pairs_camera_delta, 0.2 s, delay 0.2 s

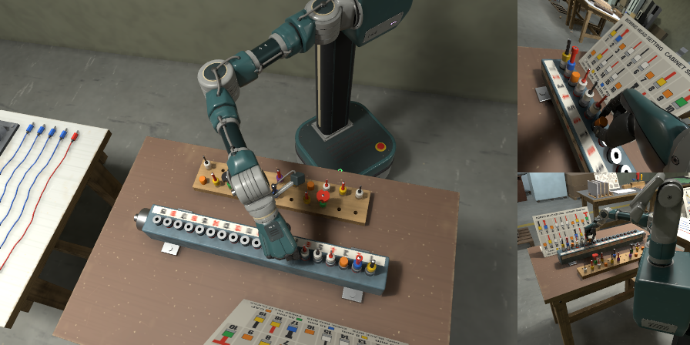R 83 193 1003, 27 46 85, 32 79 -53, 6, tips 17 31 124, 18 60 125, 7 45 63, -11 43 55, -22 42 51. Base. Camera 1874, -13 -47 -87

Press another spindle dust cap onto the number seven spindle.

position x=-2 y=-1 z=-3 rotation rx=+0.3 ry=-0.1 rz=+0.0 grip=-6 thumb thumb_x=+0 thumb_y=+20 thumb_z=-7 index index_x=+2 index_y=-19 index_z=-7 middle middle_x=+0 middle_y=+0 middle_z=+0 ring ring_x=+0 ring_y=+0 ring_z=+0 little little_x=+1 little_y=+0 little_z=+1 | base forward=+0 left=+0 turn_left=+0.0
